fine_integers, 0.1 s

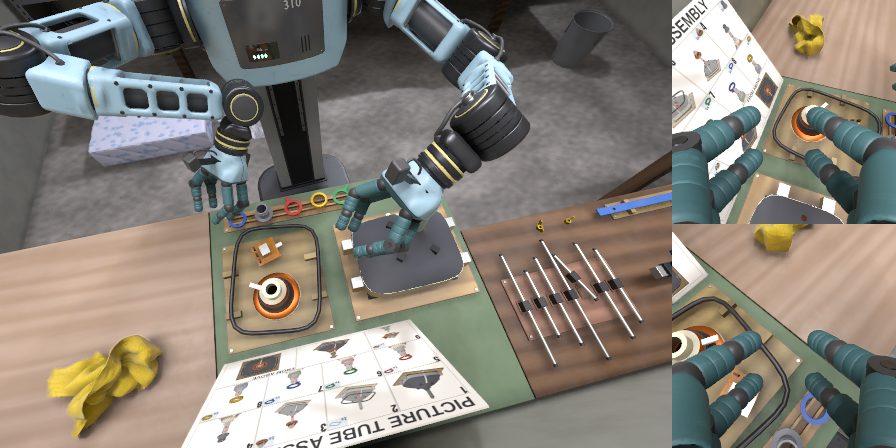R 413 -217 184, 42 -53 -74, -78 -62 0, 32, tips 19 -24 131, 19 25 132, -19 24 132, -19 -25 132. L 603 22 310, 20 -78 -59, -97 -24 -2, 32, tips 19 24 131, 19 -25 131, -19 -25 131, -19 25 131. Base. Camera 769 -53 723, -42 11 -90, 27 96 -2
41349,-21712,18374,24043,-11638,9280,3198,1858,-2353,13130,1857,2465,13155,-1857,2443,13154,-1857,-2467,13154,60307,2245,31045,18854,-14907,9649,3211,1859,2377,13134,1857,-2454,13149,-1857,-2454,13149,-1857,2451,13150,0,0,0

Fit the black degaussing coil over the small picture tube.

41139,-21695,17720,24047,-11631,9270,2277,1858,-1753,13030,1857,1665,12955,-1857,1744,12954,-1857,-1667,12954,61633,-1706,28465,19897,-14092,9990,2272,1859,1677,13034,1857,-1754,12949,-1857,-1754,12949,-1857,1751,12950,3,2,0
